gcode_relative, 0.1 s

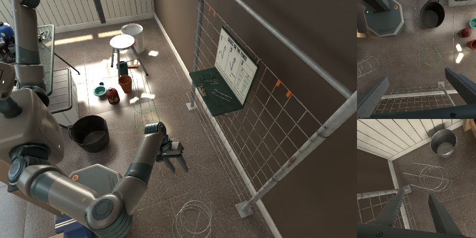R 628 -380 1058, 26 -35 -90, -78 46 -41, 55. L 507 404 1445, 0 0 -100, 0 100 0, 128. Base. Camera 469 -735 1959, 24 56 -80, 93 -38 1

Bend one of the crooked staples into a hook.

T1 G91 G1 X-0.1 Y-0.3 Z4.7
T2 G91 G1 X0.1 Y-0.2 Z4.3
